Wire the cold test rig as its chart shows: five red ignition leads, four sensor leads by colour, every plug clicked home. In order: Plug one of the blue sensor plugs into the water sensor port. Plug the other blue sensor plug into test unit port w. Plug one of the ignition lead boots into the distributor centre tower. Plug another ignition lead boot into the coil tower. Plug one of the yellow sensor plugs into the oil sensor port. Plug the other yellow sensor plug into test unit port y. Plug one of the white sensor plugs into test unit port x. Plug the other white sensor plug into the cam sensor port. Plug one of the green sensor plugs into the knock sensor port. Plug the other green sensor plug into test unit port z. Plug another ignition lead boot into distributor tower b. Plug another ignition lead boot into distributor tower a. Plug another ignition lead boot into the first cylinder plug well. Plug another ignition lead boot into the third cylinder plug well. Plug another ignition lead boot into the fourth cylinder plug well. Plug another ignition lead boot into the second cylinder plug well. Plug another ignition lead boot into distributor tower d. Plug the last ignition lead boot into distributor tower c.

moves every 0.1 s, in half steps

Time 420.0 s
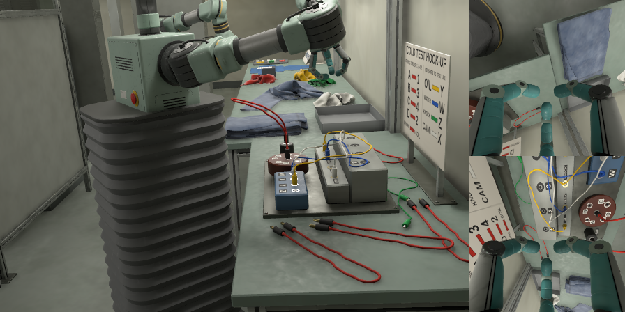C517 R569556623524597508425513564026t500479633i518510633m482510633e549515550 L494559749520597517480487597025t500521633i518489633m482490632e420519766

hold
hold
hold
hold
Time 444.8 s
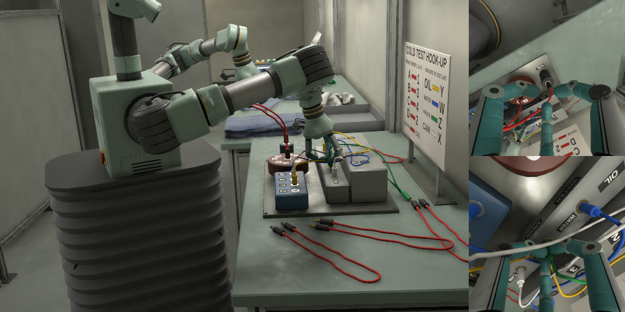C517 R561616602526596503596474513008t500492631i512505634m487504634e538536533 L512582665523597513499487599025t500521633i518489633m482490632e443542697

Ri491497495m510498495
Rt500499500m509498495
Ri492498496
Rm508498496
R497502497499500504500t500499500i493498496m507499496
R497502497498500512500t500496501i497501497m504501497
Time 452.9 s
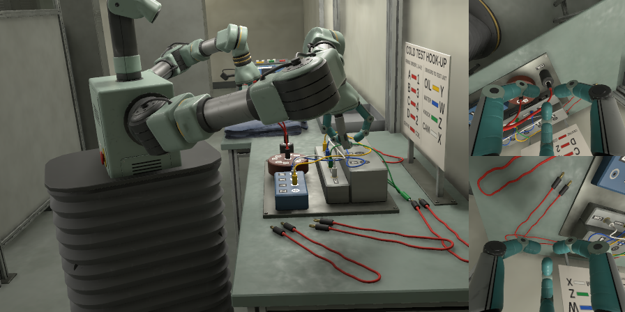C517 R561582529525597505532487594022t500481632i517509633m484510632e526535459 L512581665523597513499487599025t500521633i518489633m482490632e443542697

B512518535
B517527552
B520533564
B522536570
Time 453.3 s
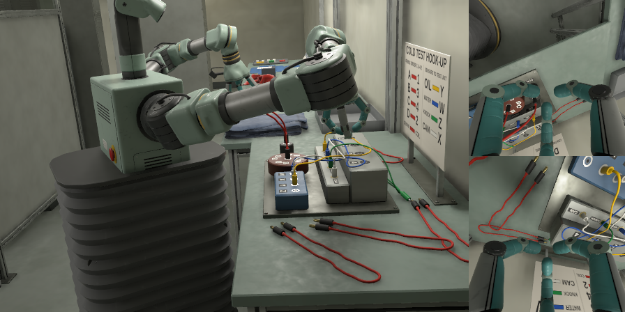C517 R566582557524597508520487597022t500481632i517509633m484510632e540535485 L500582686520597516486487598025t500521633i518489633m482490632e427543709

B522536569
B520533562
B516526550
B510517534
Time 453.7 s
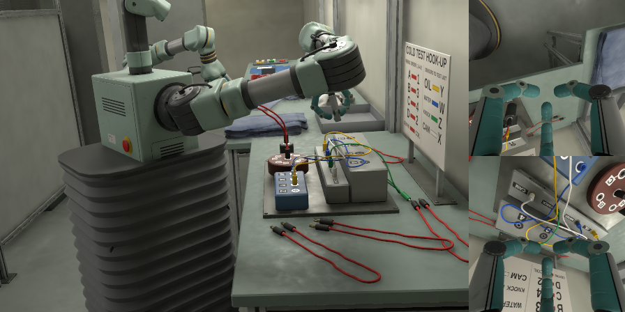C517 R566582598523597512503487599022t500481632i517509633m484510632e553535520 L478582713518597519469487594025t500521633i518489633m482490632e403542722

R501498490
hold
hold
hold
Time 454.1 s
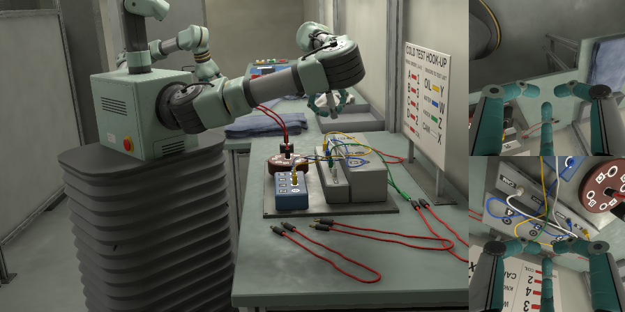C517 R565582602523597513501487599022t500481632i517509633m484510632e554535525 L475581715517596520467487593025t500521633i518489633m482490632e400542724

hold
hold
hold
hold
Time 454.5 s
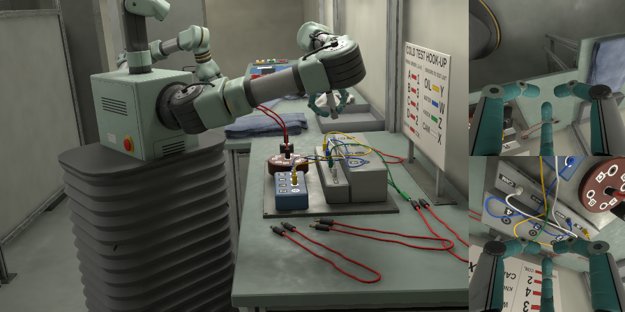C517 R565582603522597512500487599022t500481632i517509633m484510632e555535526 L475582716517597520467487593025t500521633i518489633m482490632e400542724

hold
hold
hold
hold
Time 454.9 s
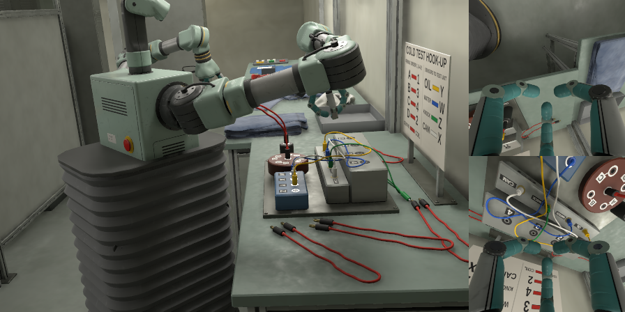C517 R565582602523597513500487599022t500481632i517509633m484510632e555535525 L475581715517597520467487593025t500521633i518489633m482490632e400542724

hold
R505488491497492500500t500495500i504503500m495502500
R517480480495484503500t500493500i506504500m494503500
R538474459490472505500i505503500
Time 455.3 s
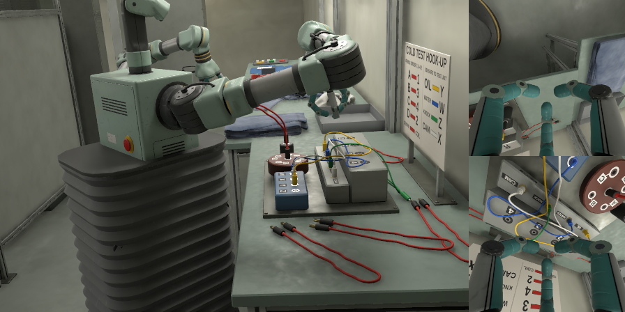C517 R566581602522597512499488599027t500478633i518511633m482511632e554535525 L475582716517597520467487593025t500521633i518489633m482490632e400542724

R560476438486462507500
R577484421485454506500
R587492413484452507500
R589500410486452507500
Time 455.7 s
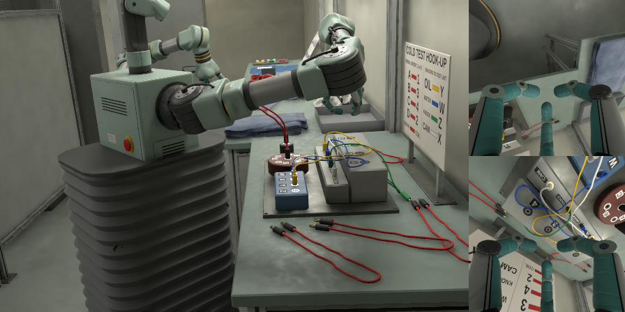C517 R577578591516598509475495597035t500474632i522513633m478513632e553538519 L475581716517597520467487593025t500521633i518489633m482490632e400542724

R590506409488454508500
R589514408488454508500
R588522409488454508500
R586532411488452508500
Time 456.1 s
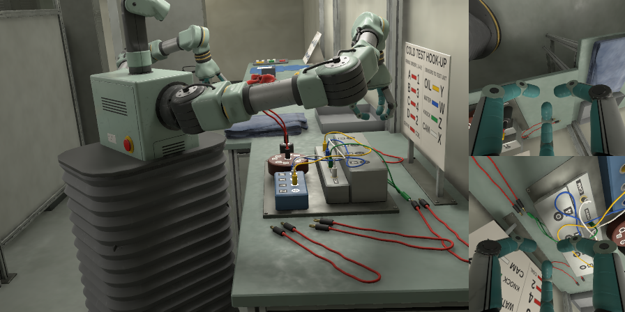C517 R592580577509599506451499587036t500474632i522513633m478513632e553542515 L475581715517597520467487593025t500521633i518489633m482490632e400542724

R584542414491452508500
R577558421491452508500
R567572431492456509500
R547576451492464506500
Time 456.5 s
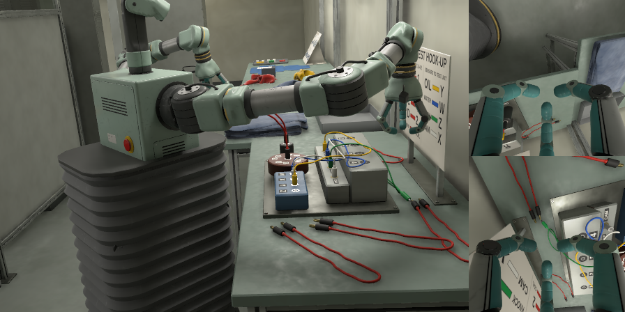C517 R605589564502600502430500572036t500474632i522513633m478513632e554548516 L475581715517597520467487593025t500521633i518489633m482490632e400542724

R527568471496476505500
R510544488
R501522496
hold
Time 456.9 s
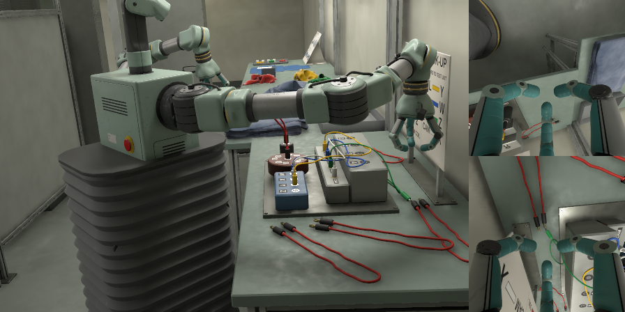C517 R609598560499600500423499564036t500474632i522513633m478513632e555553516 L475581715517597520467487593025t500521633i518489633m482490632e400542724

hold
R497496500
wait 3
R496494502
hold
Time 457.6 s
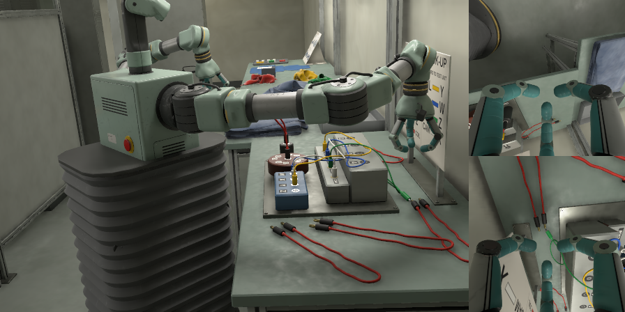C517 R609599560500600500423500564036t500474632i522513633m478513632e555553516 L475581715517597520467487593025t500521633i518489633m482490632e400542724

hold
hold
R498530512498498499500t500502500i499500500
R500564521t500504499i496498498m503498498
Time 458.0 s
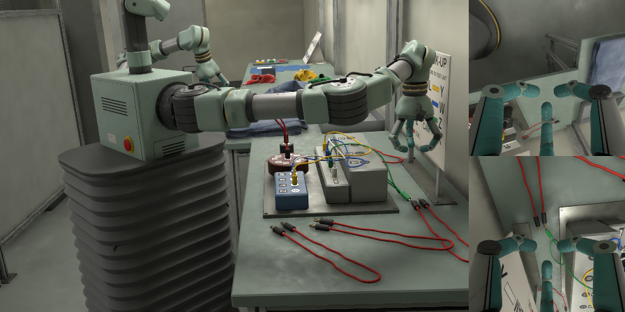C517 R609600561500600500423500564035t500475632i522513633m478513632e555553516 L475581715517597520467487593025t500521633i518489633m482490632e400542724

R501596533500496500500t500501500i500499500m500499500
R501606535t500503499i497498498m504498498
R503606537t500499501i501500501m500500501
R503606537500498500500
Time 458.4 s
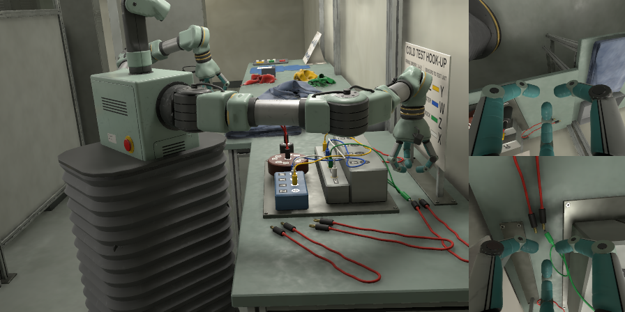C517 R610617566500600500422500563030t500477632i520511632m480511632e556561520 L475582715517597520467487593025t500521633i518489633m482490632e400542724

R501604535
R500602534498496499500
R498586527
R497564516
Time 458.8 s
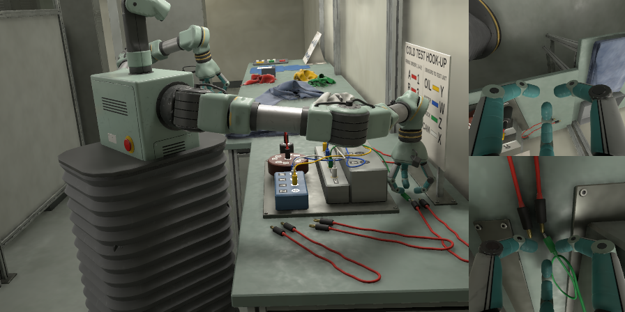C517 R610634572499600499421500561032t500476633i521511632m479512632e557569525 L475582715517597520467487593025t500521633i518489633m482490632e400542724

R496540505i500502500
R497524500t500505500i496499500m503498500
R494514498t500512500i489495500m510494500
R491506498t500512500i490494500m510494500
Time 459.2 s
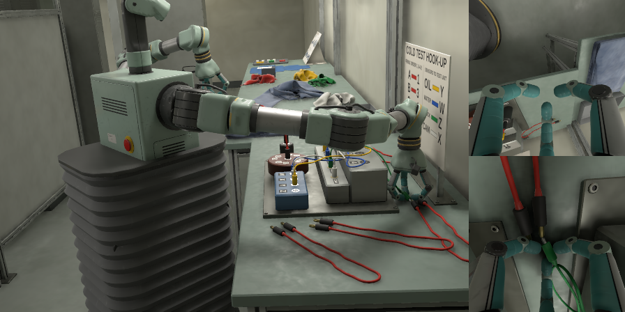C517 R610638572500600499421500561018t500484633i515509633m485509633e557572526 L475581715517597520467487593025t500521633i518489633m482490632e399542724

R488502495t500499499i499499499m501499499
R488502495t500500497i496497495m504499496
Rt500504495i491495491m508497492
Rt500509495i489494492m512495492
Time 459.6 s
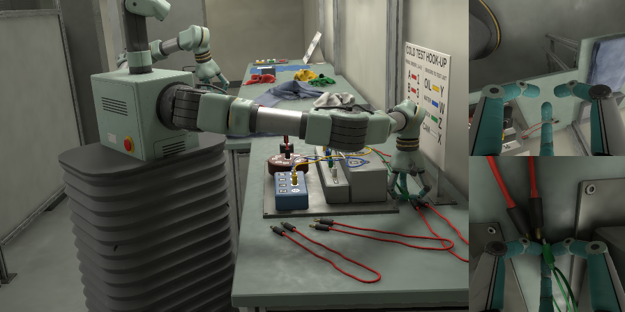C517 R609638572500600499421500561014t500484631i513507630m487506630e557572525 L475582716517597520467487593025t500521633i518489633m482490632e399542724

R493490496
R494476498i490494495
R494454495
R494432492t500507496i490493494m508498496
